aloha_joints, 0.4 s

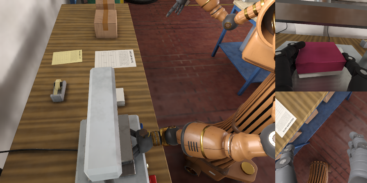R joints 34 6 90 16 -101 93, 684 -243 265, 38 16 -91, 4 -99 -16, 126, tips 0 -75 145, 23 74 147, 0 74 147, -23 74 147. L joints -40 56 90 -61 -51 -134, 376 722 151, 70 70 -14, 71 -71 -1, 97, tips 0 58 145, 23 -45 147, 0 -57 146, -23 -57 146. Torso joints 930. Camera 163 910 807, 37 -54 -76, -80 -60 4
[-0.701, 0.970, 1.570, -1.058, -0.895, -2.340, 0.77, 0.000, 0.058, 0.145, 0.023, -0.045, 0.147, 0.000, -0.057, 0.146, -0.023, -0.057, 0.146, 0.589, 0.113, 1.570, 0.278, -1.762, 1.631, 1.00, 0.000, -0.075, 0.145, 0.023, 0.074, 0.147, 0.000, 0.074, 0.147, -0.023, 0.074, 0.147, 0.930]

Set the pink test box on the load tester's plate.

[-0.683, 0.961, 1.553, -1.065, -0.878, -2.343, 0.73, 0.000, 0.056, 0.145, 0.023, -0.045, 0.147, 0.000, -0.056, 0.146, -0.023, -0.056, 0.146, 0.590, 0.112, 1.569, 0.276, -1.762, 1.631, 1.00, 0.000, -0.075, 0.145, 0.023, 0.074, 0.147, 0.000, 0.074, 0.147, -0.023, 0.074, 0.147, 0.930]
